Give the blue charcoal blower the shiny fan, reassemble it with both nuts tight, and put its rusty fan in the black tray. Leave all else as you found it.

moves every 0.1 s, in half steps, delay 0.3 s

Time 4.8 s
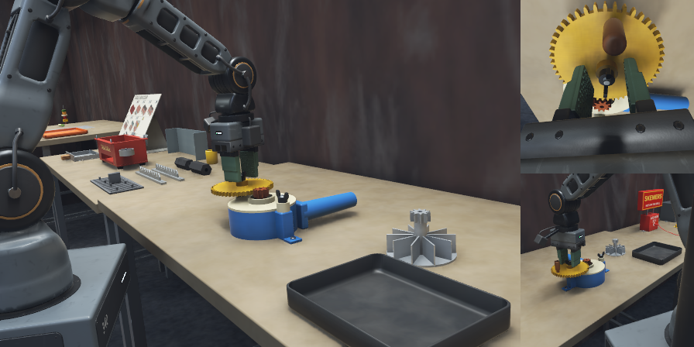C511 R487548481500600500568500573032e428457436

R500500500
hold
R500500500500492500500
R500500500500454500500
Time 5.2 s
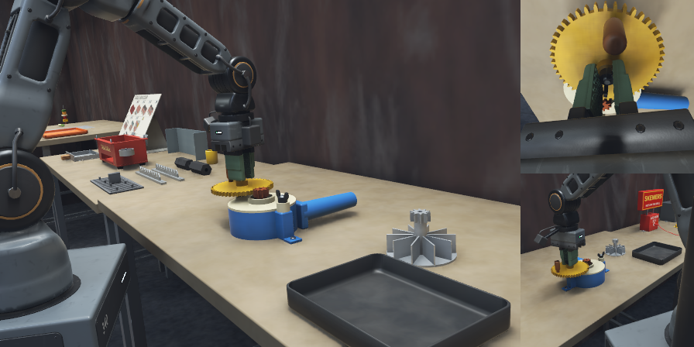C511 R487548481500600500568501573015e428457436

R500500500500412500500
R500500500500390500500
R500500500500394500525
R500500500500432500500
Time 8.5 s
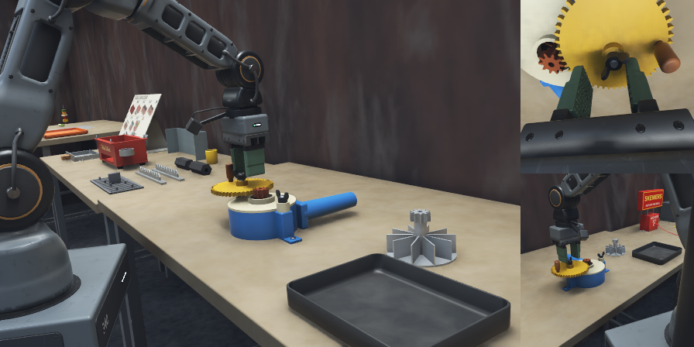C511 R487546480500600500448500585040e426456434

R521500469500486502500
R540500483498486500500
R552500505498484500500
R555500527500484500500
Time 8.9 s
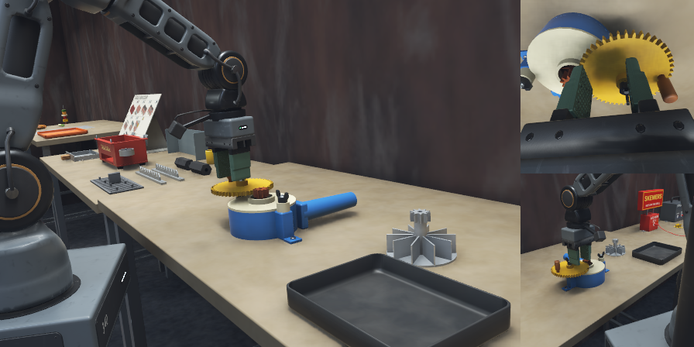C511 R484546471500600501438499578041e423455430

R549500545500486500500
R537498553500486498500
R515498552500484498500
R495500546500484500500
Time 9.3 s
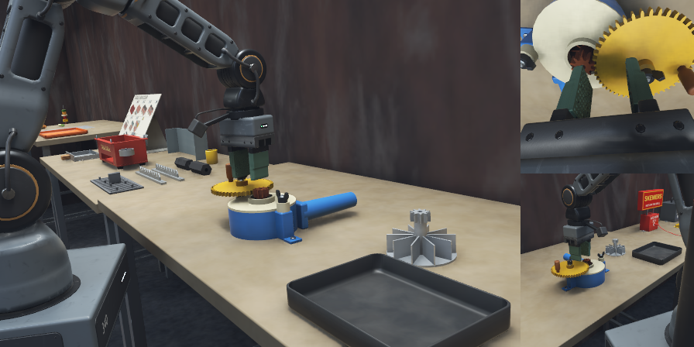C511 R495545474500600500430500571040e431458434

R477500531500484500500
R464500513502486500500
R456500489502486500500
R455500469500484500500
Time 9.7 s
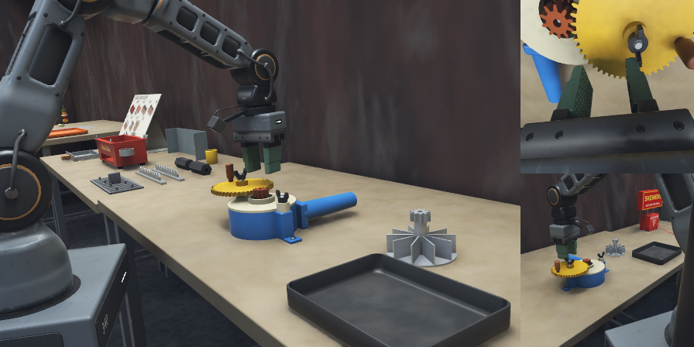C511 R497545484500600499422500562040e434460439

R465500451500484500500
R479498442500484502500
R501498450500486502500
R517500462498486500500
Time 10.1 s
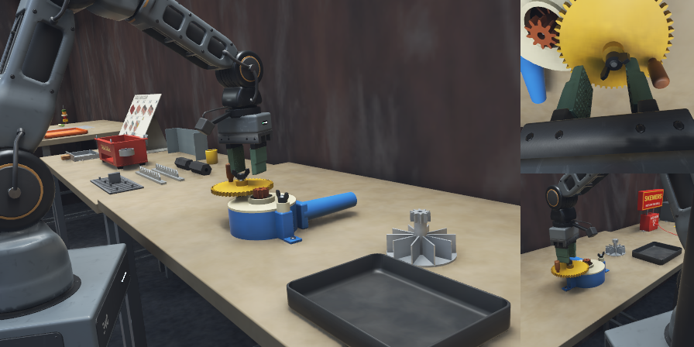C511 R488545481500600500415500553040e427456434

R532500481498484500500
R540500503500484500500
R543500529500486500500
R537498543500486500500
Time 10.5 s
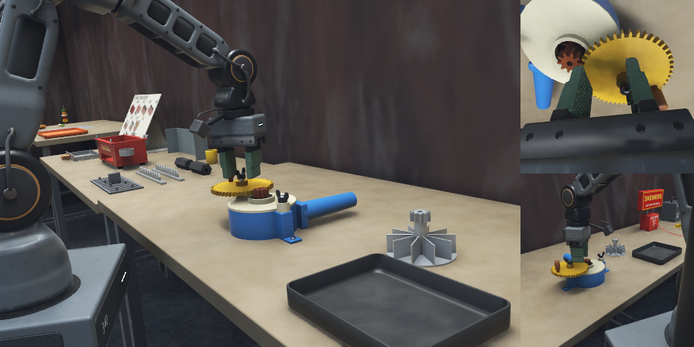C511 R489545471500600500410500543041e426456431

R523486533
R502474516500500498500
R458478515500516498500
R429492524500528500500
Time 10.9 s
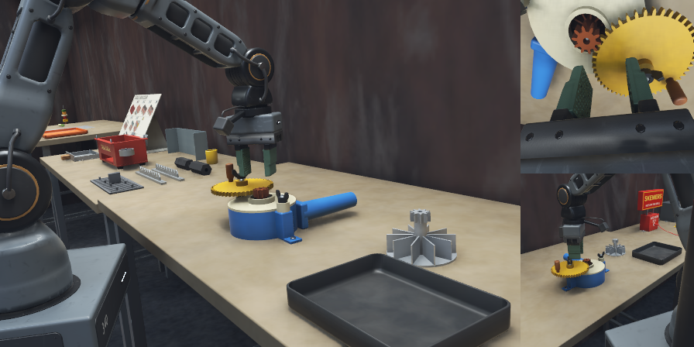C511 R497545477499600500406499533040e432459436

R442500519500522500500
hold
hold
hold
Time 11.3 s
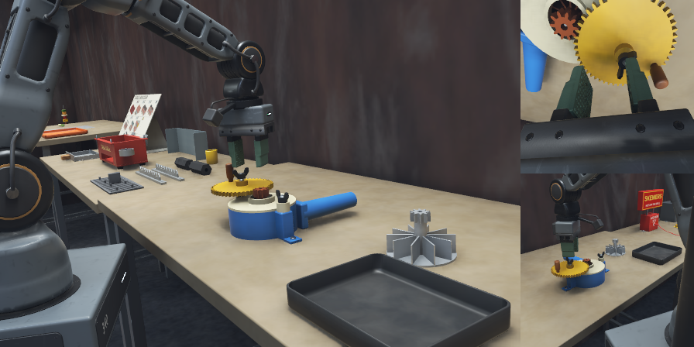C511 R488541481500600500410500544040e426456434

R500510500
R500522500
R500528500
R500524500
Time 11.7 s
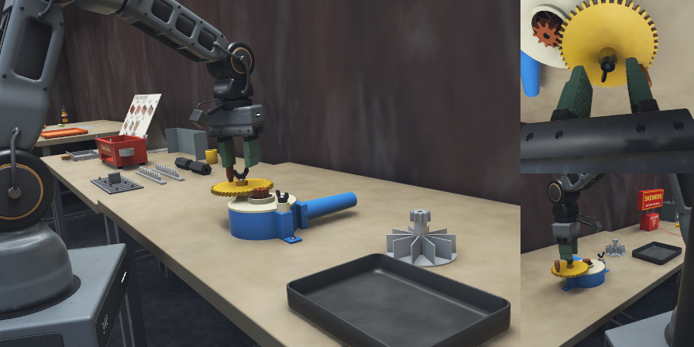C511 R487541481500600500411500546040e426456434

R498514498
R500506500
hold
R502500500500500500460
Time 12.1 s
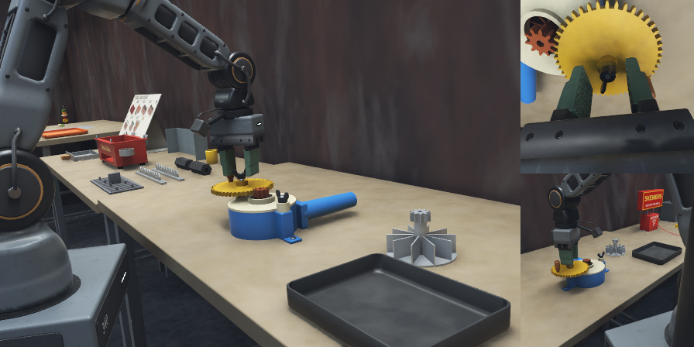C511 R487547481500600500411500546040e427457435

hold
hold
hold
hold
hold
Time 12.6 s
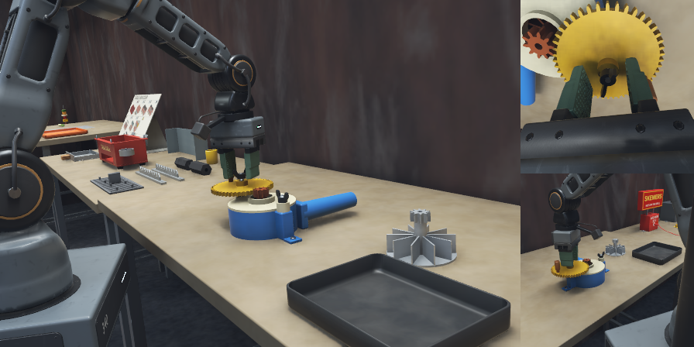C511 R487547481500600500411500546040e428457435

hold
hold
R502500500500494500500
R502498500500458500500
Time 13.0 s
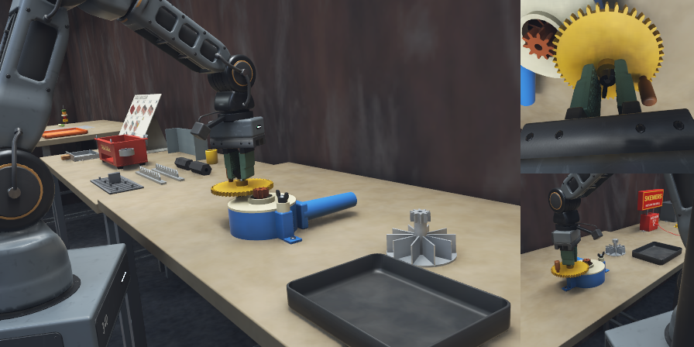C511 R487547481500600500411500546016e428457435

R502498500500418500500
R502498500500396500500
R502496500500392500500
R500496500500394500500
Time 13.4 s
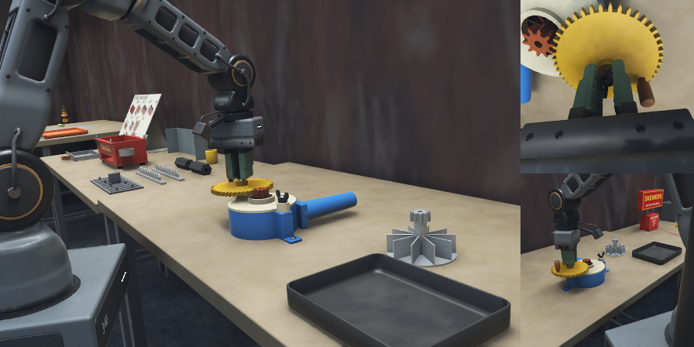C511 R487547481500600500404500527015e428457435

R500496500500394500500
R500494500500394500500
R500494500500400500500
R500494500500436500500
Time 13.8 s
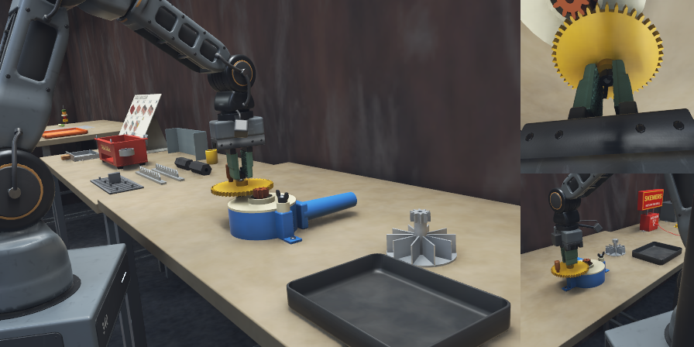C511 R487547481500600500413500452015e427457435

hold
R500500500498496500500
hold
hold
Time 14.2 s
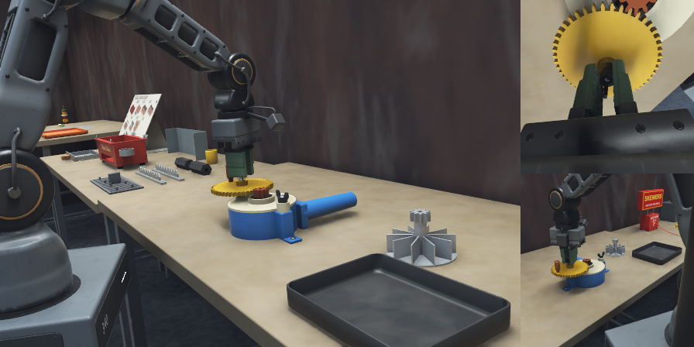C511 R487546481500600500453500412015e427457435

R500486500500502500500
R504472502500506500500
R528472507500518500500
R558484517500528500500
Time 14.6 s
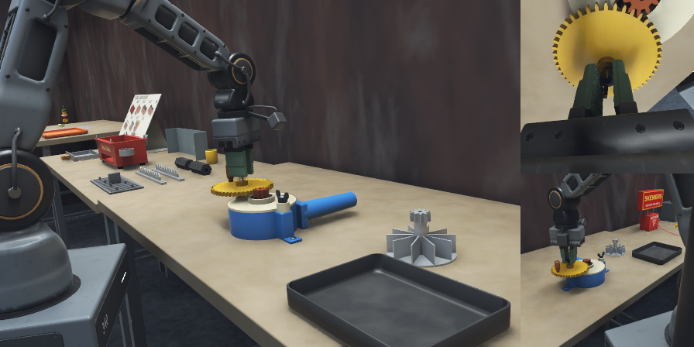C511 R487546481500600499453500412015e427457435

R577496524500536502500
R583504528500538500500
R583510528502540498500
R583514528502540498500
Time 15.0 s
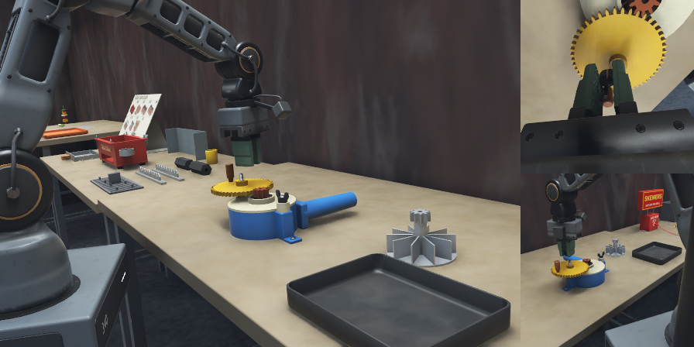C511 R495541484500600499441499419015e433460438

R581520526500540500500
R581528526500540500500
R577538524500540498500
R569546522500538498500
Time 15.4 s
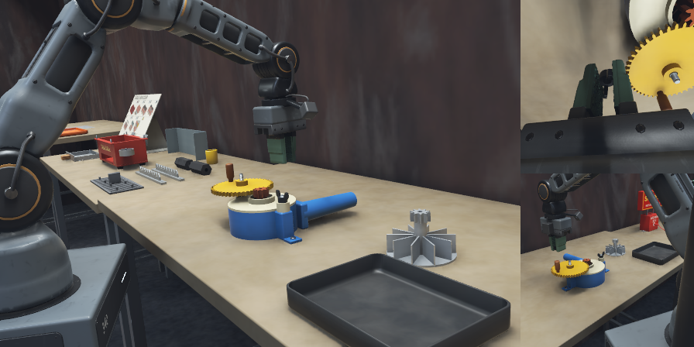C511 R512543490500600500420500440015e447470446

R556560521500538498500
R544570515502538498500
R528574509502536498500
R514570506502532500500
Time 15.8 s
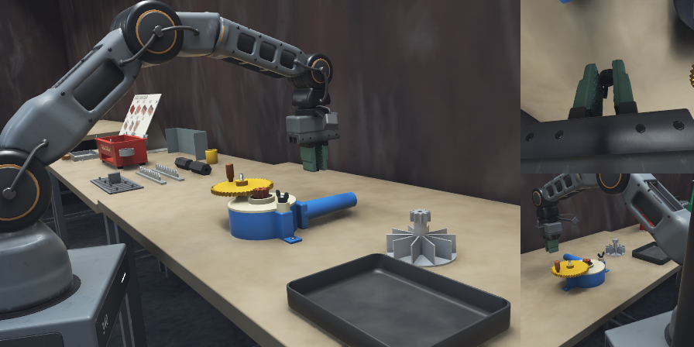C511 R528552494499600499406499466015e459485452

R504554502500520500500
R502532500
R500514500
hold
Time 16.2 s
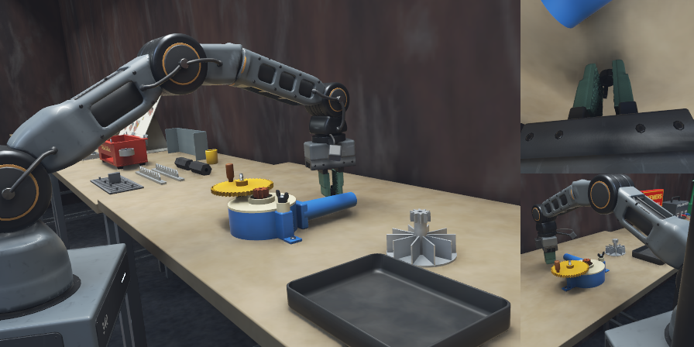C511 R533567496500600500401500490015e464494454

R498506502
hold
R498506502500498500521
hold
R498504502
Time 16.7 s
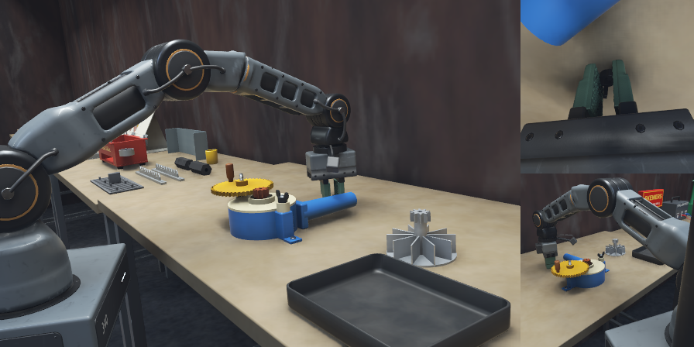C511 R533569496500600500400500491015e464494454

hold
hold
hold
R498496500
R498474500500504500500
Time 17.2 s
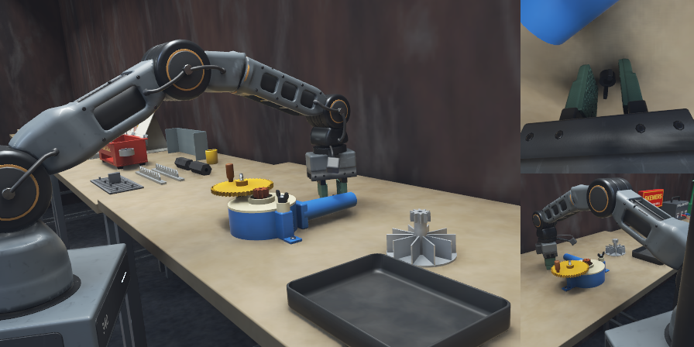C511 R533570496500600500400500491035e464494454

R500446498500510500500
R494428494500522500500
R486426492500534500503
R472430491500538500500
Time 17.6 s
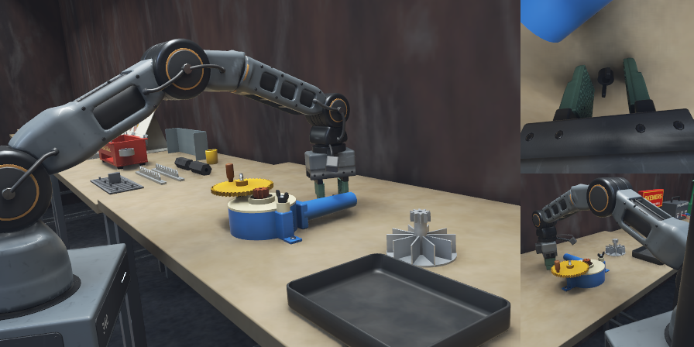C511 R533566496500600500400500493036e463492454

R460438487500538500500
R450448483500538500500
R444456479500538500503
R437464477500538502500
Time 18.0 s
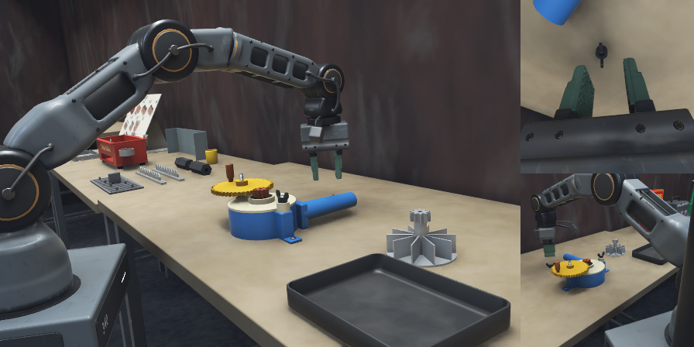C511 R529551495500600500401500516036e457481451

R433470478500538502500
R429478478500538500500
R429484476500538500500
R429488476500538502500
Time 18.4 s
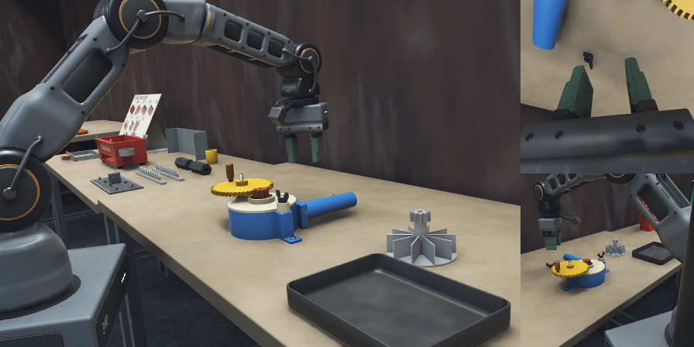C511 R516542490500600500410500544039e446469445

R427490476500538502500
R427494478500538500500
R429498476500538500500
R442506479500532502500
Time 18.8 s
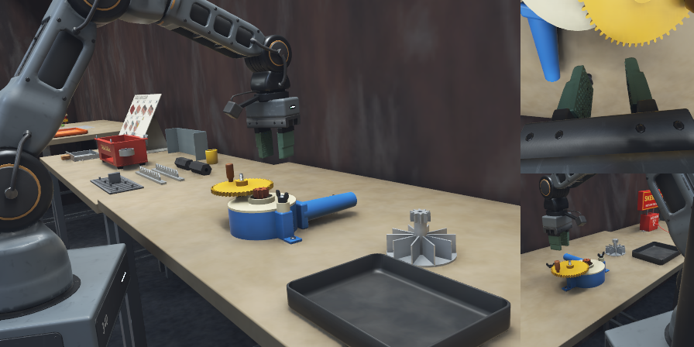C511 R501539486500600500426500567039e434460438

R456510485500526502500
R476510493498516502500
R492504496
R500500500500500500500
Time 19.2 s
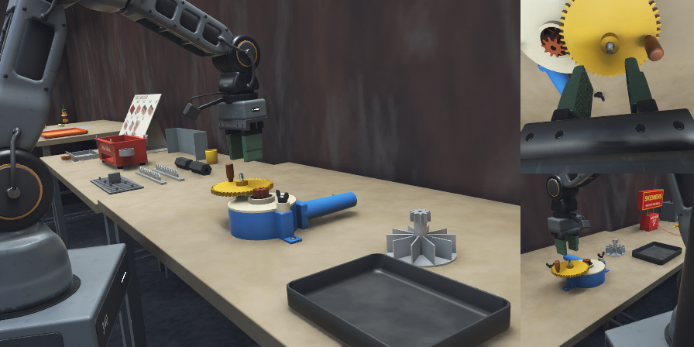C511 R487539481500600501445500584039e425456433

hold
R500500500
R502506500
R504526502
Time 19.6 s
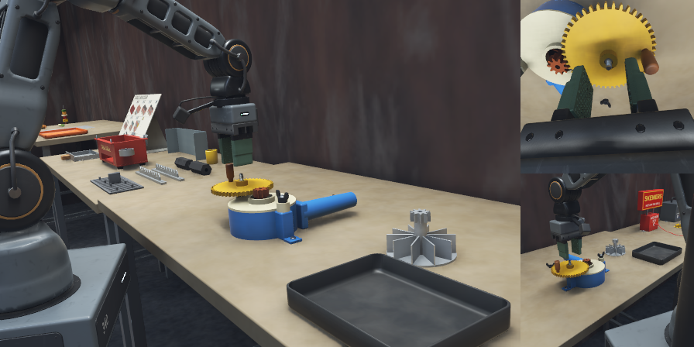C511 R485540481500600500449500586039e424455433

R508548506
R508550504
R504538502
R500520500
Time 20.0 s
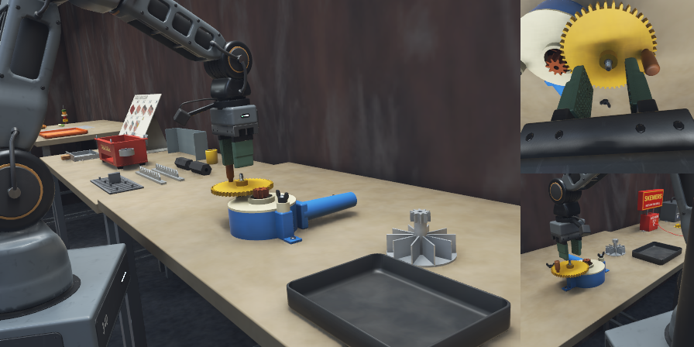C511 R486544481500600500449500586039e427457435

hold
hold
R500498500500502500461
hold
